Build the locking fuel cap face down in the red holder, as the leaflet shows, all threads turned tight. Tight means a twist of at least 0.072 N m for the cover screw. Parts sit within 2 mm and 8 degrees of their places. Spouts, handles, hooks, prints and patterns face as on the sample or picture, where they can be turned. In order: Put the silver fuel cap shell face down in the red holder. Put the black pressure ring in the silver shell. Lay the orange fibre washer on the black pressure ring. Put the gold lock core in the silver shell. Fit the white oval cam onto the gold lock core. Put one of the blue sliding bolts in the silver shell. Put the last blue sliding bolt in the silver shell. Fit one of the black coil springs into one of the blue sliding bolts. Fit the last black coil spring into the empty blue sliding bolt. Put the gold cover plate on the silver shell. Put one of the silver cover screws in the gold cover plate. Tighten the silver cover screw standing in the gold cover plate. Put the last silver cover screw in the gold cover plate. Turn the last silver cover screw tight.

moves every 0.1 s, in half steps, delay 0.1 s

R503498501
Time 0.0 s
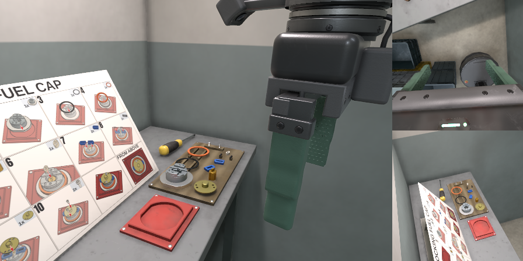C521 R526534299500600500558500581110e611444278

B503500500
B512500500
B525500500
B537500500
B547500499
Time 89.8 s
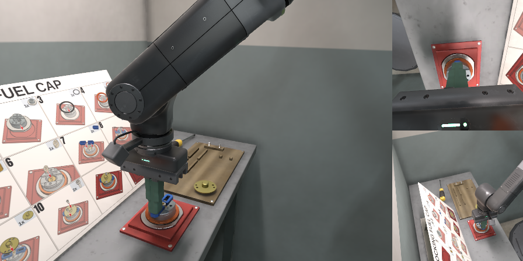C521 R483580346500600500407500538000e541453322

R502496499
R504480500500506500500
R509464507501512502500
R527464530500522500500
R544476554500532500525
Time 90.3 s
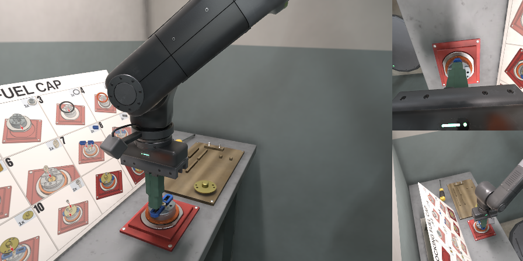C521 R484576347499600500409499542000e544451322

R551488564500538500500
R553494565500538500500
R555498564500536500500
R554500563500536500500
R553504563500538500500
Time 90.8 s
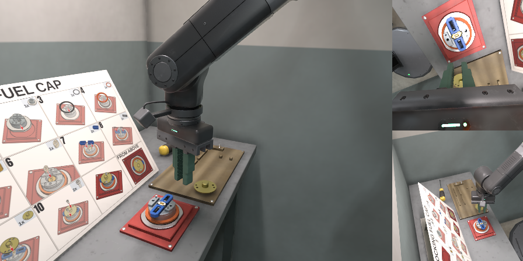C521 R497573363500600500428500570025e551446331

R549510560500536500500
R536518544502528499500
R520524524502518499500
R507516508500508500500
hold
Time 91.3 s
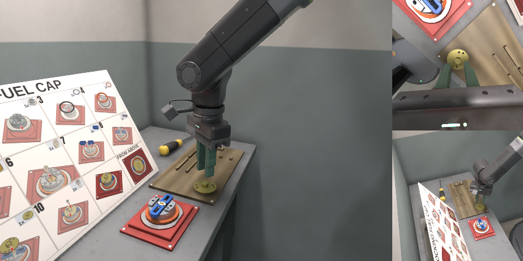C521 R508577377500600500451500587025e553447339

R502498499
hold
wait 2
R501500497
hold
hold
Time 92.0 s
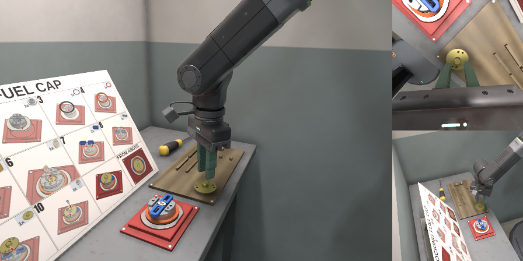C521 R508578377500600500452500588025e553447339

hold
R502510499500502500500
R502520499
R500524500
R501524497
R501520497
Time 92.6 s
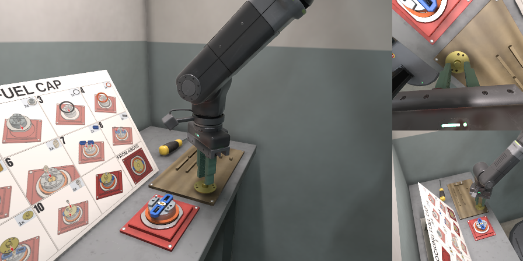C521 R508582377500600500452500588025e551449340

R502514499
hold
hold
R502498499500500500486
hold
hold
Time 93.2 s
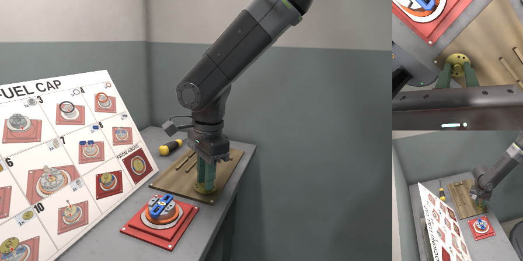C521 R508585376500600500452500588025e549451341

hold
hold
R502500499
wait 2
R501482497500506500500
R498464494500514500500
R487450484500524500500
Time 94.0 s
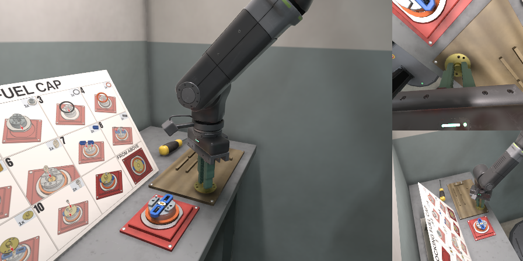C521 R508584376500600500454500589015e549450341

R473446470500532500500
R461456455500536500500
R456474446500536500500
R452488443500536500500
R450496442500536500500
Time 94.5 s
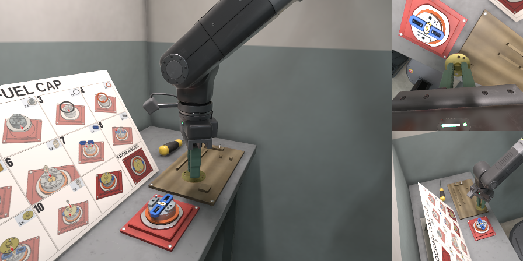C521 R501573369500600500479500598015e552446333

R452502442500536500500
R453508445499536503500
R467516459499528503500
R482520477500518500500
R495514491500510500500
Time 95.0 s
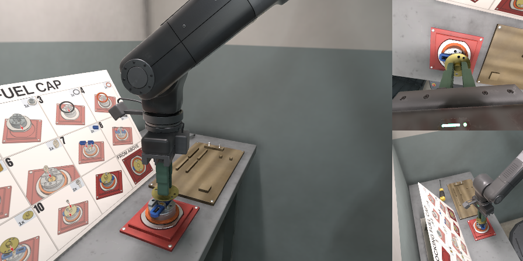C521 R486574352500600500514500599015e546449325

R499502498
hold
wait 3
R503498501
hold
R503498501
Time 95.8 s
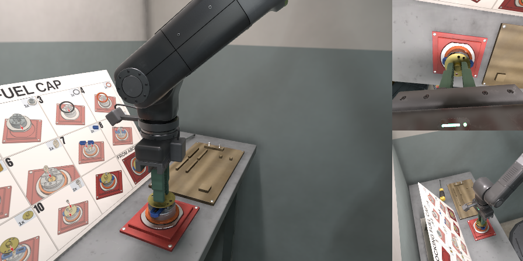C521 R485576351500600500519500598015e544451325

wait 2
R503504501
R503508501
R502510499
R502510499
hold
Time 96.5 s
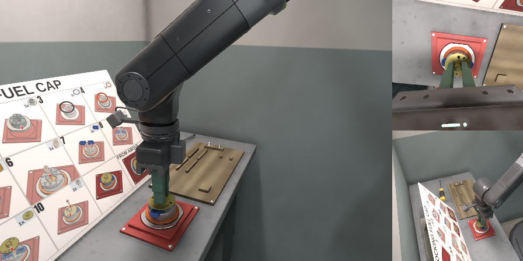C521 R485577352500600500519500598015e543451325

hold
R503500501500500500510
R503500501500500500506
hold
hold
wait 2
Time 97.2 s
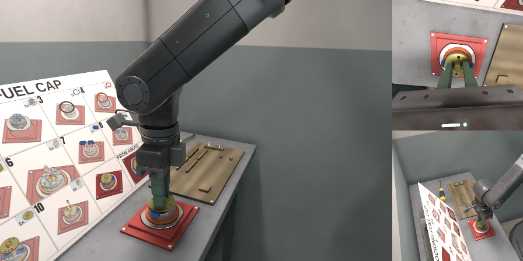C521 R485579352500600500519500598021e543452325

R502496499
R502480499
R504466505
R518464536500498500500
R531470569
R539482588498498501500
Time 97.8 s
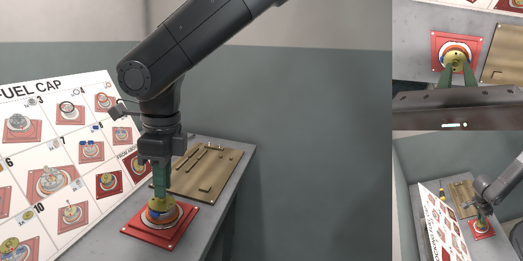C521 R487573355500600501518499598021e546449326

R538492592500498500495
R538496592500498500500
R540498592
R541500594502498499500
R541500594
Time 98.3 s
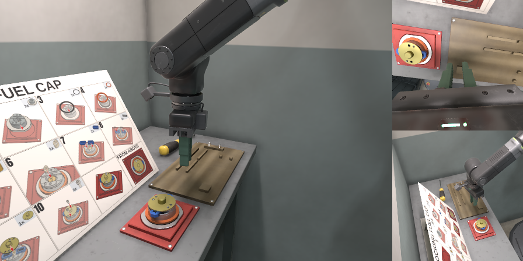C521 R497571380500600499516501599016e551449339

R540500592501498502500
R540498592501498502500
R538498592502498499500
R537500591502498499500
R539502590500498500500
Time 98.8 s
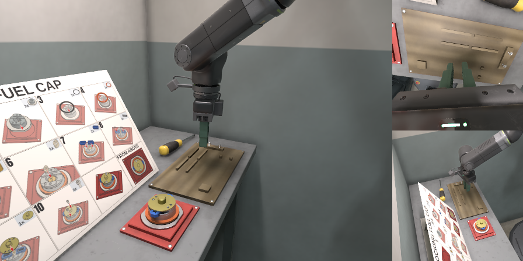C521 R508571406500600500514500599016e555452354

R539502590500498500500
R539510588502498499500
R534520581502498499500
R522528551
R511530522
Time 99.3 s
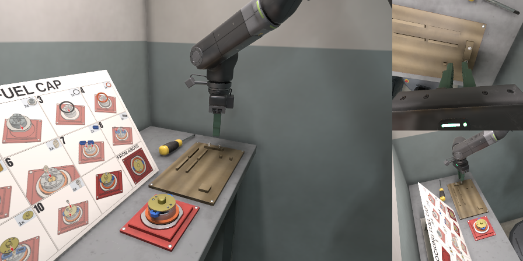C521 R517573429500600500512500599016e557459368

R504518505
R502506499
hold
hold
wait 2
R499498496
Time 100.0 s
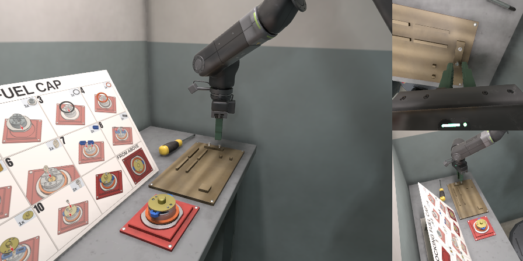C521 R519578434500600500512500599016e557462371

R498498494
hold
hold
hold
R502514499
R501528497
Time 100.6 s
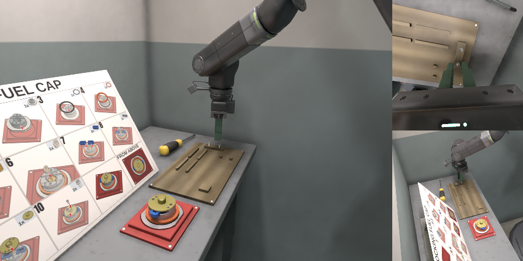C521 R519579434500600500512500599016e557462371

R501528497
R501520497500498500500
R502510499
R500502500
hold
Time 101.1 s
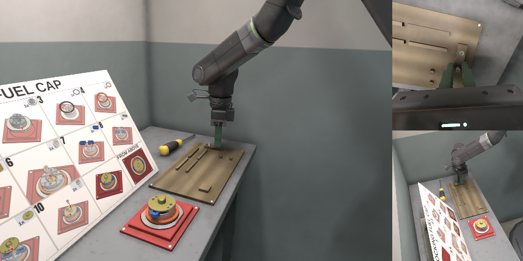C521 R519585434500600500511500599016e555465373

R501498497500500500492
R501498497
hold
hold
hold
R499498498500500500497
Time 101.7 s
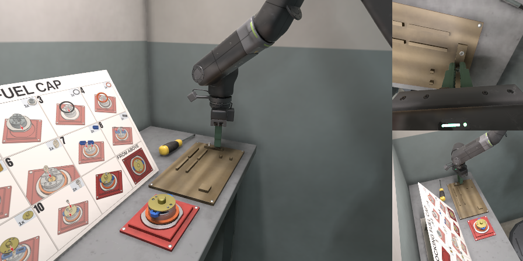C521 R519585434500600500511500599008e555465373

hold
hold
hold
R501488497
R500472496
R497452486501494502500
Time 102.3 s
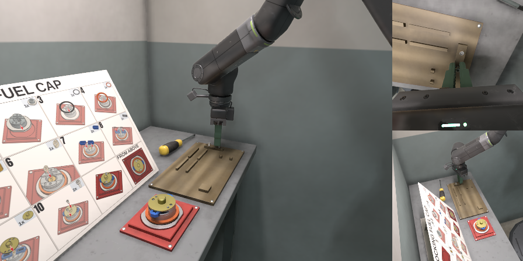C521 R519583434500600500511500599008e555465373

R490438474500490500500
R479440450500486500500
R468454429500484500500
R460472415500482500500
R456486410500482500500
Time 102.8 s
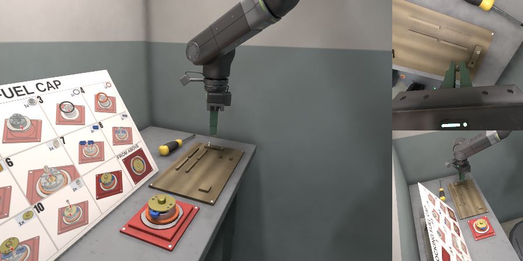C521 R513569421500600500499500600008e557455363

R456494410500484500500
R458498409500484500500
R458498409500482500500
R458500409500482500500
R459498411498484501500
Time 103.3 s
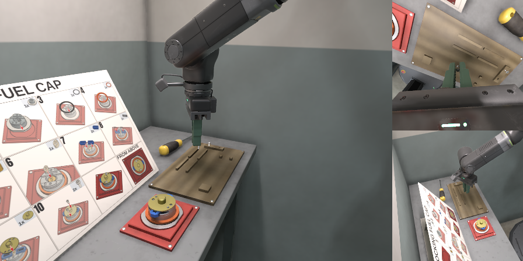C521 R502568399500600501484499599008e553450348

R459498411498484501500
R459498411500482500500
R458500409500482500500
R458500409498484501500
R459502411498484501500
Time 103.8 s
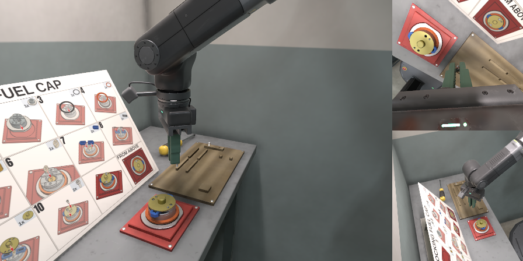C521 R490568374500600501468499595008e549449335

R460506413500484500500
R463512422500484500500
R477522451498488501500
R493528481499492503500
R501520497
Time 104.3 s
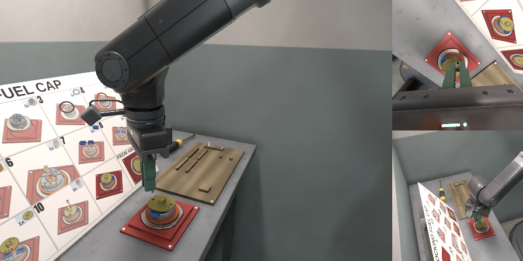C521 R479573352500600500454500589008e543452325

hold
R503498501500500500500
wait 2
R503500501
R503502501
hold
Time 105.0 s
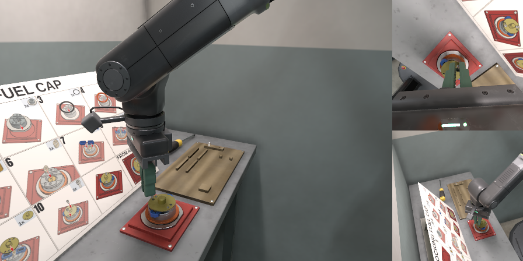C521 R479574352500600500453500588008e542453325

hold
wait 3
R503498503
hold
hold
hold
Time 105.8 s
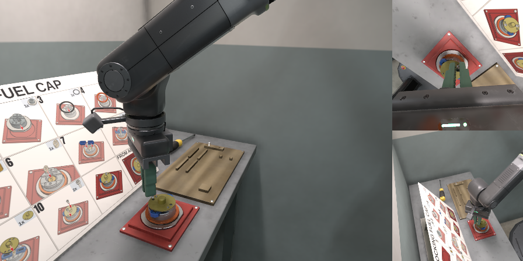C521 R479575353500600500453500588008e542453325

R502500499
R502502499
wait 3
R504500500
R504502500
R503504501
